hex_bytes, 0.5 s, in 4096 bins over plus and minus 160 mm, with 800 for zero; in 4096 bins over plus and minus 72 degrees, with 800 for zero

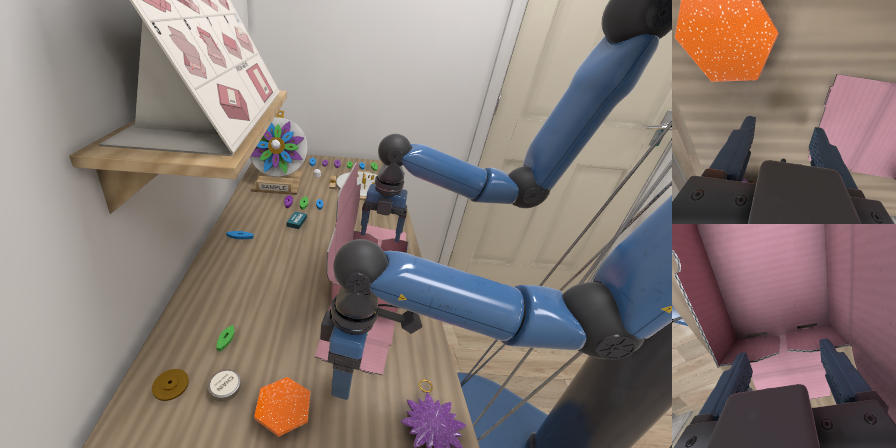R 153 499 775, 0 100 0, -97 0 24, 78. L 54 527 377, -1 100 -3, 25 3 97, 63. Base. Camera 576, 4 53 85, 100 -7 0

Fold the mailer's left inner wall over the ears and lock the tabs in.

8008008008008008002788078029068098007F955B800800800
